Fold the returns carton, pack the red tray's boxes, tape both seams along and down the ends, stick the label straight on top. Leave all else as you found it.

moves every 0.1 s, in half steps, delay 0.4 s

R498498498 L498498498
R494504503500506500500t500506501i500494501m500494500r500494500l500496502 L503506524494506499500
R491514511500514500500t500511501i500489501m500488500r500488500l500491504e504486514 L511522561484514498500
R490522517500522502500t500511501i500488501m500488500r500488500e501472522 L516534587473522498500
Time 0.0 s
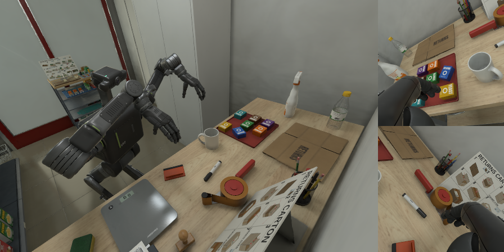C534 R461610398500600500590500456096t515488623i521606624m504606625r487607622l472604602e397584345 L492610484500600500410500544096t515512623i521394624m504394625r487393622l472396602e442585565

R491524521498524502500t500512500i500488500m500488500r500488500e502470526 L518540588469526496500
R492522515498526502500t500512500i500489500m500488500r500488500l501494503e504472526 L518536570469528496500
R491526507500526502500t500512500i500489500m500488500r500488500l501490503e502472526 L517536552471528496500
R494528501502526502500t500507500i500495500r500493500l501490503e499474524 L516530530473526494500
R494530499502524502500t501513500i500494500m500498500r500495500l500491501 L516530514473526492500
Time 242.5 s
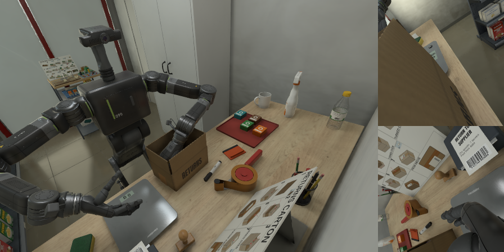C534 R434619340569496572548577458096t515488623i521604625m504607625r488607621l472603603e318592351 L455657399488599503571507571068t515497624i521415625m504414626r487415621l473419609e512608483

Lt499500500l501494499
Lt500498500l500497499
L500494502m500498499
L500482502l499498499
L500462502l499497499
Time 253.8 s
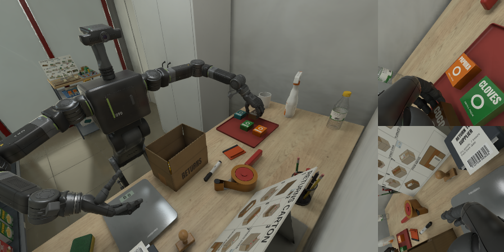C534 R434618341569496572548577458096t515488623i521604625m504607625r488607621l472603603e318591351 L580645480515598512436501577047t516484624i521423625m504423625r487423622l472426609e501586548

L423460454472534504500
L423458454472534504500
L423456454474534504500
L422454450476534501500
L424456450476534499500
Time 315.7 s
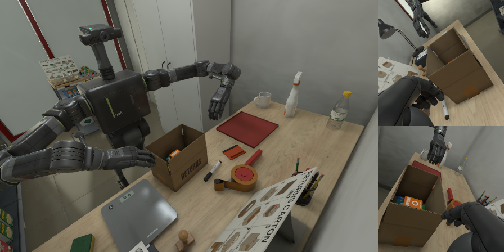C534 R438612358511597520586480546096t515488623i521604625m504607625r488607621l472603603e339589344 L522618443489599487558517580065t515493625i521414626m504413626r488413622l472411609e509586535

hold
L498496498500500498500
hold
hold
B496493500
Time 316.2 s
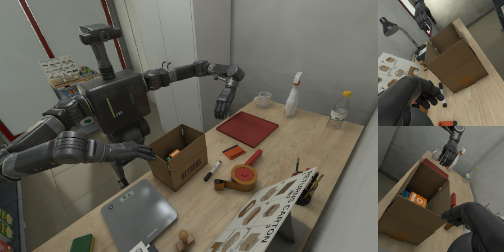C534 R438612359515598510581482556096t515488623i521604625m504607625r488607621l472603603e339589344 L527622448489598485557518580065t515493625i521414626m504413626r488413622l472411609e508586537

B489479500
B482465501
B478456501
B478456501
B482463501
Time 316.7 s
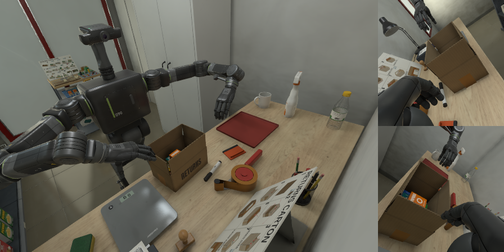C534 R438612359514598510581482556096t515488623i521604625m504607625r488607621l472603603e335589343 L527622448489598485557519580065t515493625i521414626m504413626r488413622l472411609e505586536

B489478500
L517508506
hold
hold
hold
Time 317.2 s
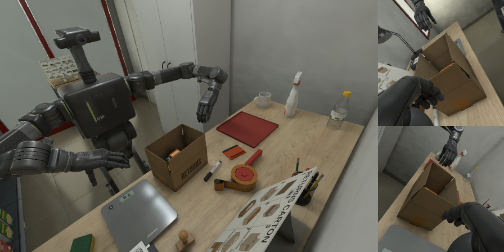C534 R413612352516598511581481556096t515488623i521604625m504607625r488607621l472603603e315589338 L501620441491598485557517580065t515493625i521414626m504413626r488413622l472411609e484586531

hold
hold
hold
hold
hold
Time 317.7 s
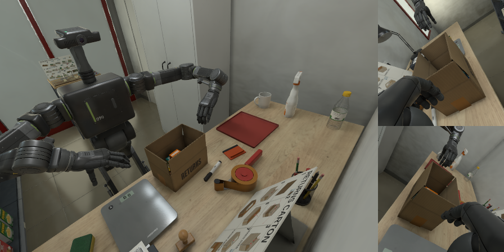C534 R416612353514598510581482556096t515488623i521604625m504607625r488607621l472603603e315589338 L504622442489598485556518580065t515493625i521414626m504413626r488413622l472411609e485586531

hold
hold
hold
hold
hold
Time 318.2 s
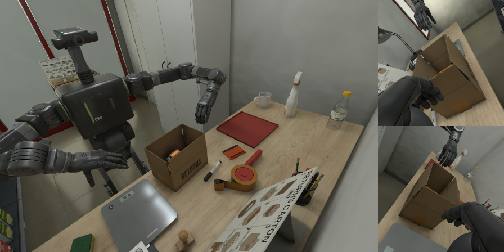C534 R415612353515598510581482556096t515488623i521604625m504607625r488607621l472603603e315589338 L503622442490598485557518580065t515493625i521414626m504413626r488413622l472411609e484586531

hold
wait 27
R531502532495494505500 L494482487505506495500t500506500i500494500m500495500r500494500l500495498
R563506564491488511500 L490468475511512490500t500511500i500489500m500489500r500488500l500491496
R591510586488482516500 L489456463516516488500t500516500i500486500m500484500r500485500l500489495
R588508585488484516500e626476503 L489460463516514488500t500514498i500489499m500485499r500486500
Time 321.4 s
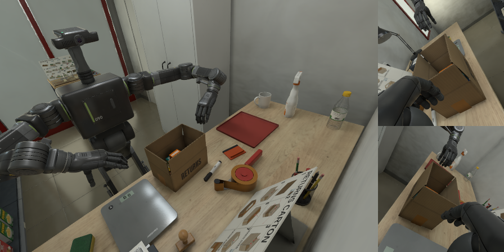C534 R415612353515598510581482556096t515488623i521604625m504607625r488607621l472603603e315589338 L503622442490598485557518580065t515493625i521414626m504413626r488413622l472411609e484586531

R574500585486490516500e610466509 L476464447516510488500i500492498l500493497
R554486583486496514500e595456515 L462472433516504486500l499493497
R540480583486500514500 L451478420516502486500m500499500l499494497
R540478583486500514500 L446478417516500486500
R551490592482500519500 L441490407520500483500
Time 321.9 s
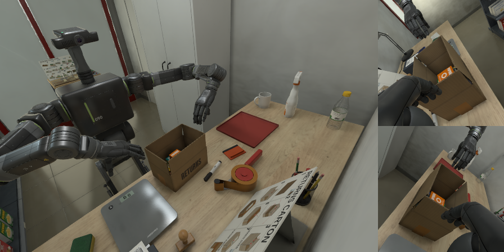C534 R431614368504600504576494565096t515488623i521604625m504607625r488607621l472603603e340584337 L502615435496600495565506576096t515510624i521398625m504396626r488395622l473402606e489583519

R560504599481500521500 L438502402521500479500
R547528578486500516500e591476548 L451528424516500484500e505488417
R520546546 L473546453e500500458
R485540534 L504540467e500510470
R463522539 L525520462e499508462
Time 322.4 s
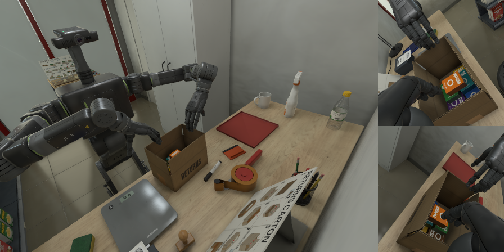C534 R444611391487599489574516565096t515488623i521604625m504607625r488607621l472603603e365574346 L489611413511599513565484574096t515512623i521399626m504393625r488393622l472396602e493579497

R466504531 L526504470
R483500510 L511500488
R508496487i503502500 L486496514r498499499
R524486470 L472486532
R517464463i503501500 L477462540r498499499
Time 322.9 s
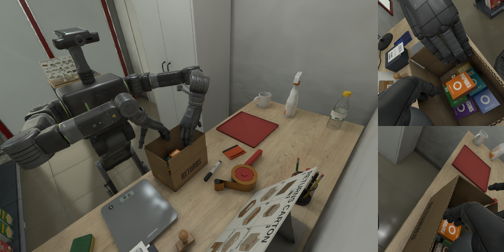C534 R443618400485598487574520564096t515488623i519605625m504607625r488607621l472603603e369574348 L490618404514598516564479574096t515512623i521399626m504393625r488394622l472396602e493579486

R498446460 L496444541
R477454451503500494500i499500500 L515452548497500505500
R465476440509500489500i499499500 L524476557491500509500
R461496435510500486500e428524464 L531496564488500512500r501500501
R463500437512500486500e429526467 L531500564486500512500e492516574
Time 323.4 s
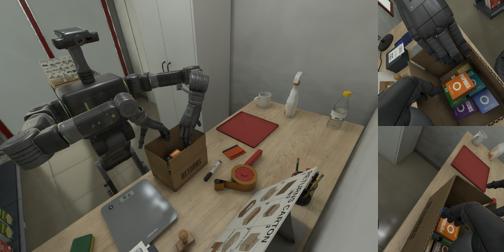C534 R446615396484598487574520564096t515488623i522607624m504607625r488607621l472603603e369573348 L488615409514598515564479574096t515512623i521399626m504393625r487393621l472396602e493578492

R462506433512500486500 L532506568486500514500e488514576
R462512431514500486500 L532512572486500514500
R462518429514500484500 L532516572486500514500
R462522433514502484500 L530520569484498514500
R470534456512506484500 L517534550484494512500
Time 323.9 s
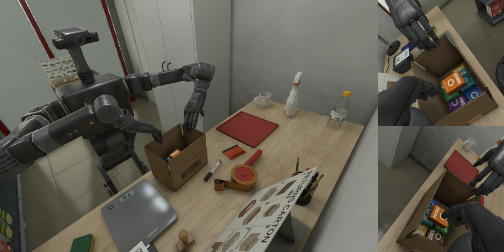C534 R438611380495600495575507565096t515488623i521606624m504607625r488607621l472603603e353577340 L495611424505600505566493575096t515512623i521398626m504393625r488393622l472396602e492581509

R477554481512510486500 L504552532486488512500
R484566502512514484500 L494564517486486512500
R484564504512514486500e448544501 L494564513486486512500
R488542504509510489500e462524501 L495542509491490507500
Re482508500
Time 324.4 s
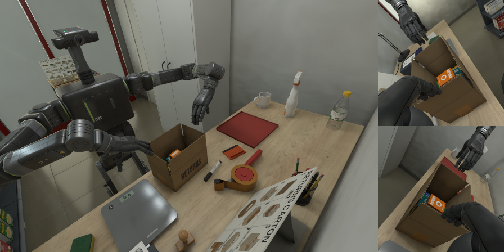C534 R432618368508600506577491563096t515488623i521606624m504607625r488607621l472603603e336589337 L500618437494600492563509577096t515512623i521398626m504393625r488393622l472396602e487585524

hold
L498498498
hold
R496498501
hold
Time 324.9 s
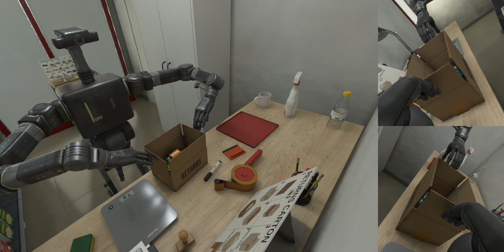C534 R430627369515598511580481556096t515488623i521606624m504607625r488607621l472603603e329595337 L500627439489598486556518581096t515512623i521398625m504393625r488393622l472396602e485587530

L492498497
hold
hold
hold
hold
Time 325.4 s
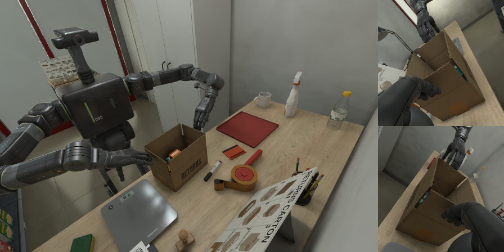C534 R430627369515598511580481557096t515488623i521606624m504607625r488607621l472603603e329595337 L500627438490598486557518581096t515512623i521398625m504393625r488393622l472396602e485587530

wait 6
R507496509 L491496493
R517494518 L482494484
R526492529498500502500 L472490476500500498500
R528492530497502505500 L468490470502500498500
R533496536497502505500 L463494465503500495500
R536504539495500505500 L456502460505500495500
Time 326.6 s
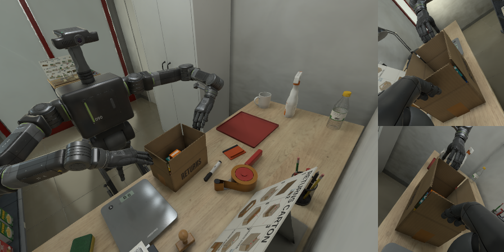C534 R432627371515598511580481557096t515488623i521606624m504607625r488607621l472603603e331595337 L498627437489598486557518581096t515512623i521398625m504393625r488393622l472396602e485587529

R540518543495500507500i500505499 L456514458507500495500e512500472
R538528541495500507500i500508498 L456528460507502495500i501493497m500496499e512498472
R533540536495500507500i500509497m500501501 L463540465507502495500i501491497e512506468
R524550525495500507500i500508497 L468550472507502495500i501490496m500494499e509510477
R512558514495500507500i500502499 L477558483507500495500i500494498m500492499
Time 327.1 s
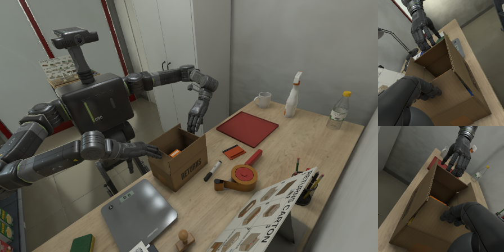C534 R440627379511599508581487557096t515488623i521600626m504606625r488607621l472603603e342593338 L490627429493599489557513581096t515512623i520401626m504397626r488393622l472396602e487588525

R503562506495500507500i500501500m500504500 L489562493507500495500i500498499m500492499
R492560497495500507500i501500500m500504499e505512503 L503560506507500495500i500499500
R484556488495500509500i500501500e496510501 L512556514507500495500i500501500
R477548479495500509500 L519548522507500495500m501501501
R472540474495500507500i500499500 L522540525507500495500i500502501m501502501r499501500
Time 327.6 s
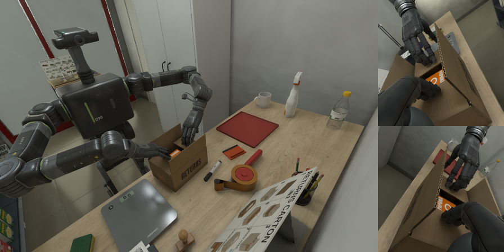C534 R445638384506600504582493557096t515488623i521606624m504606626r488607621l472603603e351596340 L485639424496600494557507582096t515512623i521393624m504391624r488393622l472396602e489590520

R468530470495500507500m501498501r499499501 L526528529507500495500i500502501m500503501r499502500
R465524468495500507500m501497501r499498501 L528522530507500495500m500503501
R475514477 L521512523i500503501m500504501r499503501
R481512482i500502499m500498500r500497501 L514508516506498497500m500504501r499503501
Ri500502499l499495504 Lr499503501l499505503
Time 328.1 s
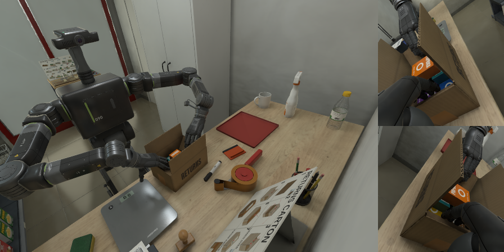C534 R441649380501600500582499557096t515488623i521604625m504609625r488609621l472603603e348598340 L489649428499600499558502582096t515512623i521393624m504390625r488391621l472396602e488592521

R489508491i500502499r500497501l498494504 L505504509m500504501r500504501
R510488511506506497500i500502499m499500500 L486486488497494505500i500503501l498507505
R530464530509506493500l498494504 L466464470493494509500l498509505
R533438534509504491500i500503499r501497501l498494504 L463438467491496509500i500501500m500503500l499507504
R519424522507502493500i500503499l500498501 L475424481493498507500i500499500r500501500l501500500
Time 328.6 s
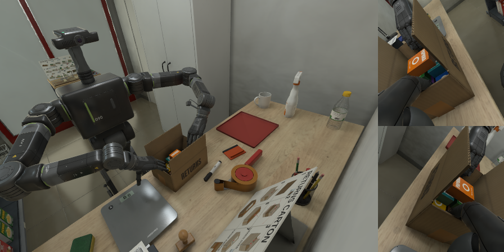C534 R439649378500600498581501559096t515488623i521605624m504607625r487608621l473610599e347598340 L491649429502600501560498580096t515512623i521394624m504392626r487393621l473391599e488591520

R505420509505500493500r501500500l501500500e501464496 L489418491493498505500r500498500
R501424506505500493500r500502499 L491424495m500500499l500497498
R499448504l500503498 L494446497496500503500m500498499l500498499
R498476502l500502499
Li500499500
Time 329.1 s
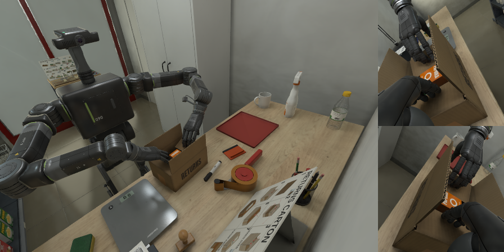C534 R445636384505600503582494557096t515488623i521605624m504607625r488605622l471601604e351594340 L485636424497600495558506581096t515512623i521395624m504396626r487395622l472398603e489590520

hold
hold
hold
hold
hold
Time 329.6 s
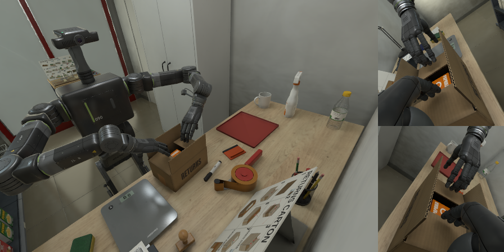C534 R445630384506600505582492557096t515488623i521605625m504607625r488607621l472604602e351591340 L485630424495600494558508581096t515512623i521395625m504394625r487393622l472396602e489588520

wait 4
R487458508497514496500 L505466509502502500500
R478416517495526495500 L516436516502504502500
R468386533493532491500 L529414516502504502500e505474489
R466394547493528493500 L533418505505502503500e509476475
R464406562495526495500 L543422490e513476460
R464420576497522496500 L551430475506498503500e516478441
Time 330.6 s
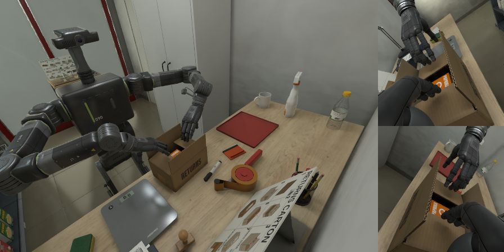C534 R444623385508600503586492551096t515488623i521605625m504607625r488607621l472604602e349587339 L487625425495600495559507581096t515512623i521395625m504394625r487393622l472396602e489587520

R462444590498516498500 L555444458506494503500e516478429
R464466602498512498500 L555456444506492503500e515478419
R465498608498510500500 L551474434506490501500
R466524606498510500500 L546490427506492501500
R472554593498514502500 L534512425506492503500
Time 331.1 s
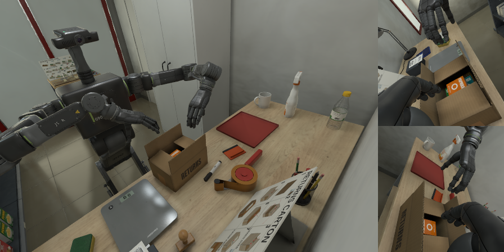C534 R436603400513599496594489533096t515488623i521605625m504607625r488607621l472604602e350571341 L497608422492600498558506581096t515512623i521395625m504394625r487393622l472396602e492581510

R478576576496518501500 L522530424508496503500
R485596553492526501500e587512546 L503550433510500503500
R490604532490532499500 L484564444510504501500
R497600508488536498500 L467572464510508501500
R499588496487534496500 L459570479510510501500
